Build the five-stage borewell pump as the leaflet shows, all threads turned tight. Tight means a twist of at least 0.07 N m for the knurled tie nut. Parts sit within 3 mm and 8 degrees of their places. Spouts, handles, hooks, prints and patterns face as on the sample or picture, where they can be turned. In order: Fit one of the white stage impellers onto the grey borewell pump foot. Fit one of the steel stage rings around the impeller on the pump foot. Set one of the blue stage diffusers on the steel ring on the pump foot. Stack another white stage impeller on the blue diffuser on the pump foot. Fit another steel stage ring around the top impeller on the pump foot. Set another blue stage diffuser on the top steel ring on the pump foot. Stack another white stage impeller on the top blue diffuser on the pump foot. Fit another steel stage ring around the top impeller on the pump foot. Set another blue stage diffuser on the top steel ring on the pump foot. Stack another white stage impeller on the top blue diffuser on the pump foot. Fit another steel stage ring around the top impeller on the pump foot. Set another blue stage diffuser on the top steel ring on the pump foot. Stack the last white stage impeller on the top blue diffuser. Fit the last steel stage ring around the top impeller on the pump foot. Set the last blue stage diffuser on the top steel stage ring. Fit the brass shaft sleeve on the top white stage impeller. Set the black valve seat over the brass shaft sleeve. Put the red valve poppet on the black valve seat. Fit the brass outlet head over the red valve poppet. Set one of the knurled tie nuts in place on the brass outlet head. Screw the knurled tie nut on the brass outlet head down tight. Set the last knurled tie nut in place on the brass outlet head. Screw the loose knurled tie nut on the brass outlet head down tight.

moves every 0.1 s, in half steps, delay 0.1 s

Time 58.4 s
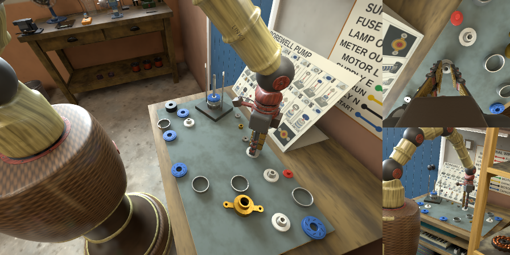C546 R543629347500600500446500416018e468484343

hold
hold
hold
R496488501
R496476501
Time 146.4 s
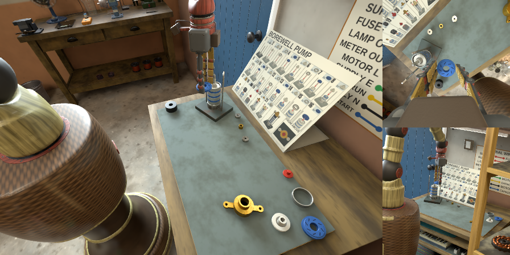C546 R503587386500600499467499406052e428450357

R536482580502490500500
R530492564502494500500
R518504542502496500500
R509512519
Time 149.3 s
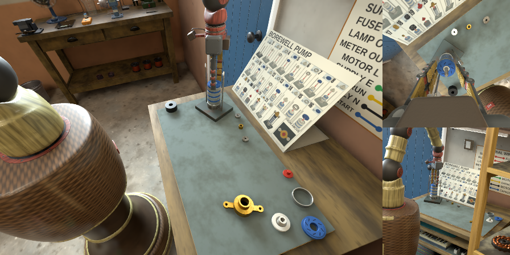C546 R514599408500600500476500403052e441463370

hold
hold
hold
hold
hold
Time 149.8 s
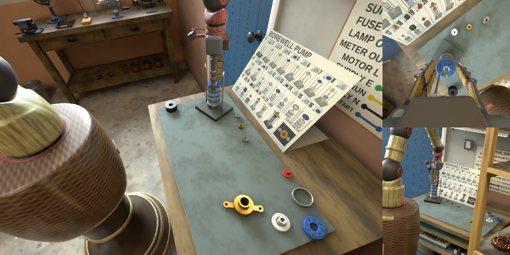C546 R514600408500600500476500403060e442463370

hold
hold
R498484498
R498468498
R497442496
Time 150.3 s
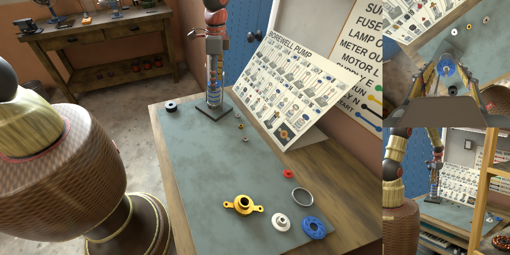C546 R514599408500600500476500403065e441462370

R499424490500502500500
R506418471500506500500
R513424448500508500500
R521442422500510500500
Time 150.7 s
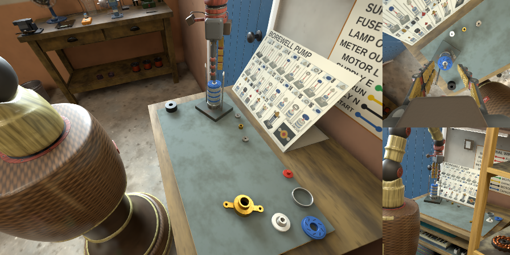C546 R515585406500600500474500403065e436456366

R529458405500512500500
R529476395500512500500
R529488393498512500500
R529498393498512500500
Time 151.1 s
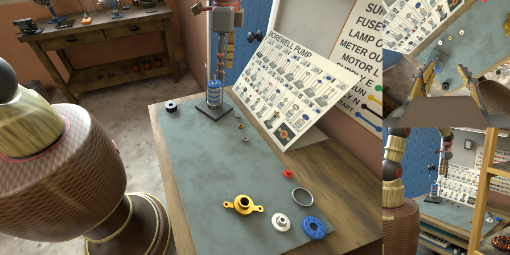C546 R520576388500600501467501406065e434452357

R529504395498512500500
R527510395498512500500
R527514395498514500500
R527516395498514498500
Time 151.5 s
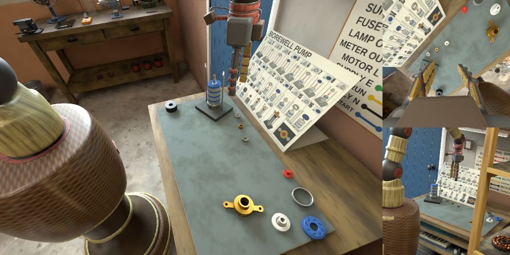C546 R526577368500600501459500409065e437453348

R527520397498514498500
R525524397498514498500
R526528399498514500500
R528530401500512498500
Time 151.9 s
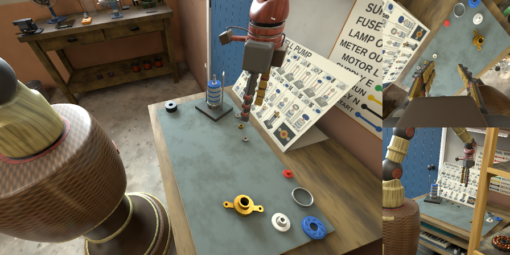C546 R532581346500600500450500413065e443456340

R526534401500512498500
R524536401498514498500
R524540403498514498500
R525544405498512498500
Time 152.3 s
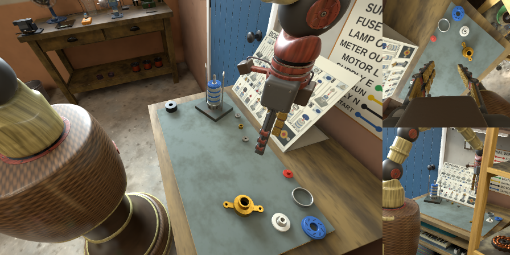C546 R539590322500600501441500419065e450463330

R525548407498512498500
R523556412498512500500
R520562418498510500500
R518568431498510498500
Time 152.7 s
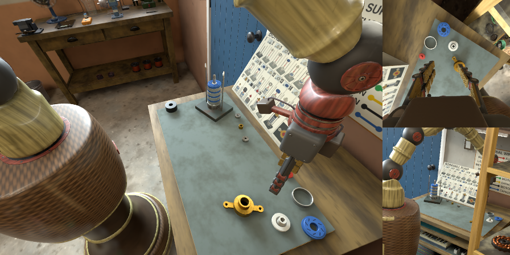C546 R544599304500600501435500424065e459472320

R515568447497510496500
R506564469
R502554486500504498500
R500540498
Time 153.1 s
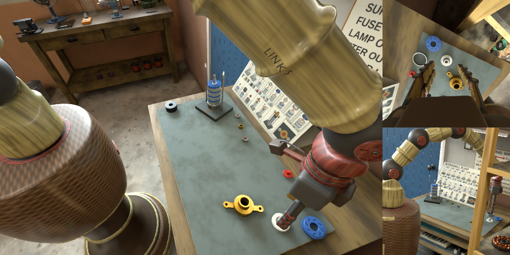C546 R548616290500600500429500429065e465483313

R500524500
R498510502
hold
hold
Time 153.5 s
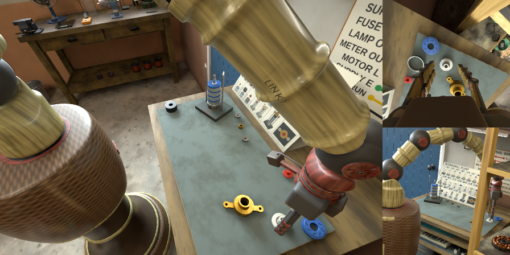C546 R548622290500600500428500430065e468488312

hold
R496496501
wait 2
R494494503
hold
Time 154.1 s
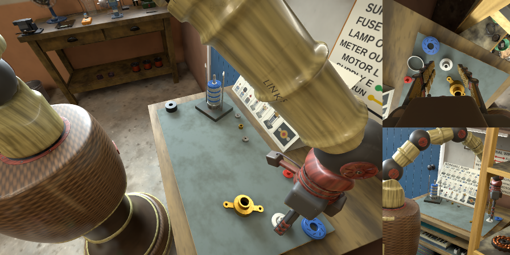C546 R548622290500600500429500430065e468487312

hold
hold
R498502500500504500465
R496508501500510500500
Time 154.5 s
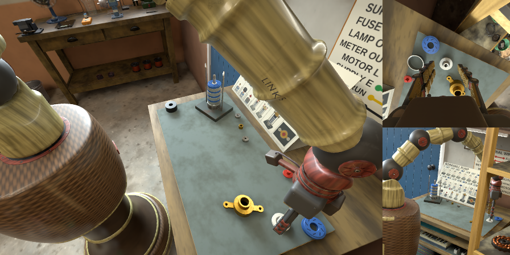C546 R548622290500600500429500430065e467487313

R496514503500514500500
R496516503500516500500
R496518503
R496518501
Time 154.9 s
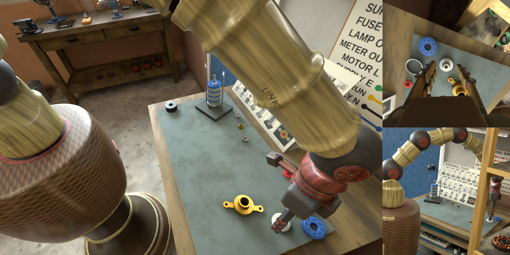C546 R548625290500600500422500437057e468489312

R496512501
hold
hold
hold
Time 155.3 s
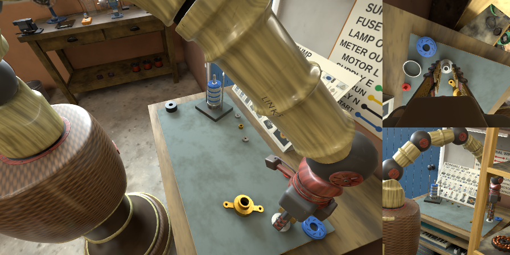C546 R548629290500600500422500438030e469491312

R496496501500502500482
hold
hold
hold
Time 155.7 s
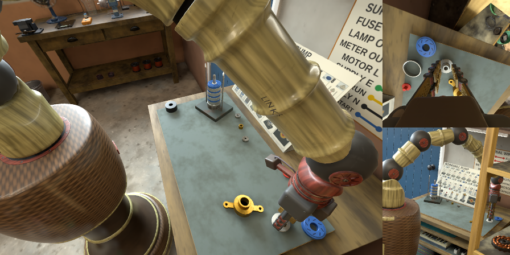C546 R547629290500600500421500439030e469491312

hold
hold
hold
hold
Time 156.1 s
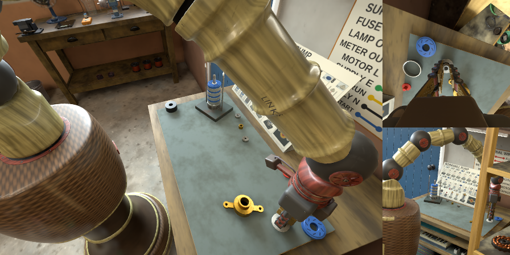C546 R547629290500600500421500439016e469491312

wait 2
R498488500
R498476500
R495456509500496498500
R490436526500494500500
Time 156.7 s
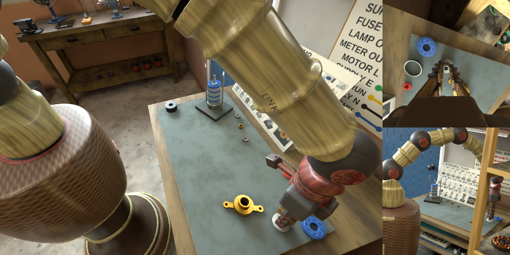C546 R548627290500600500421500439015e469490312

R485422547500492500500
R477420566500488500500
R473424579500486500500
R474430585500486502500
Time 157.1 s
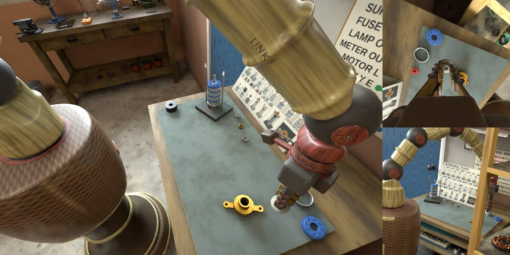C546 R546615297501600500424500435015e462478318

R473436589500488502500
R473440593500486502500
R471442595502486502500
R469442595502484502500
